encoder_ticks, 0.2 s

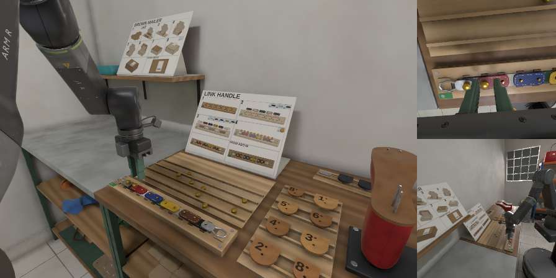R joints -19 45 89 0 45 46, 546 98 67, 0 0 -100, -45 -89 0, 22. Torso joints 461. Base. Camera 42 -203 381, 93 15 -35, 15 -99 -1
1833,2563,3065,2047,2563,2572,22,461,0,0,2048

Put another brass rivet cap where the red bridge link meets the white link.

1888,2594,2999,2047,2600,2517,25,460,0,0,2048
